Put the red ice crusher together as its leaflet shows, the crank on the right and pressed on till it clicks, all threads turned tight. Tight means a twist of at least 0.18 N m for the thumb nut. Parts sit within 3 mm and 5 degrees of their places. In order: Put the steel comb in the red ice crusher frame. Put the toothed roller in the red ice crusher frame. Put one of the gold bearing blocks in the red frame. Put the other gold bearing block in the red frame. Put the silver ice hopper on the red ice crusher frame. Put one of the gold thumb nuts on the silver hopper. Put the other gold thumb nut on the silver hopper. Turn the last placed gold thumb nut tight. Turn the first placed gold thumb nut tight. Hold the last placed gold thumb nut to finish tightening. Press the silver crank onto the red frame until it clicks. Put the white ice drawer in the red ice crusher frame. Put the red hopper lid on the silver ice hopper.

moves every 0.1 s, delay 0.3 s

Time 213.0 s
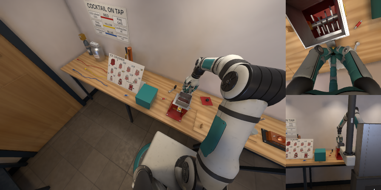C556 R593660367493599487539515591012t500486646i514496647m508512647r492510645l485495647e574549290

R499502498496554493500i498503499r512491496l504496500
R500502498496554493500i499506499r511492496l501495501
R501502497496554493500i501508500r506495497l498496502
R501501497496554493500m499501500r505495497l495496503
R500502497496554493500i502506501r505494495l492496503
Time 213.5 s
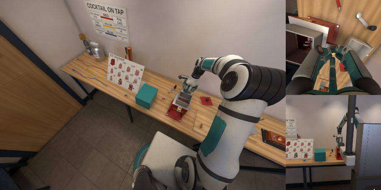C556 R593661367493599487599508508015t500486646i512495646m509511647r488514649l490496646e573549290

R499502498496554493500i500496500r501498499l497500501
R499502498496554493500t500501500i499492500r499498499l496500501
R500502499495554492500i498489499m500499500r498497500l496500501
R500502499495554492500t500501501i497490498m500498499l497497501
R500502499496552493500i498495499m500498499r499500500l499493502
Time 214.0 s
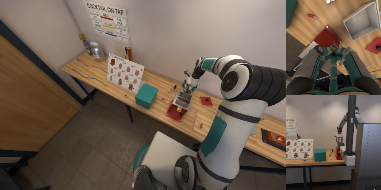C556 R593661367492599487569496428013t500486646i514498647m508513647r493512646l486497646e573549290

R500498498498536495500t500500501i500503500l501490502
R501492498
R500484499501493501500t500500499i500506500m499500500r501500500l501500500
R500476499502476503500r501500500l501505499
R500472498503463505500
